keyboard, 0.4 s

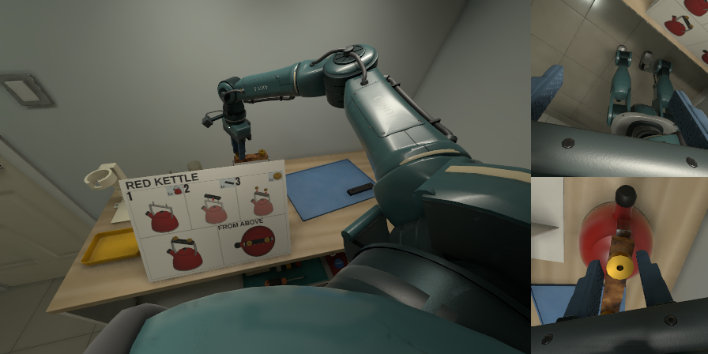R -95 368 521, -1 100 0, -57 -1 82, 35. L -363 67 66, 0 100 0, 82 0 57, 110. Base. Head -34 43. Camera 566, 0 68 73, 100 0 0

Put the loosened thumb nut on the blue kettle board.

R> e40 x17
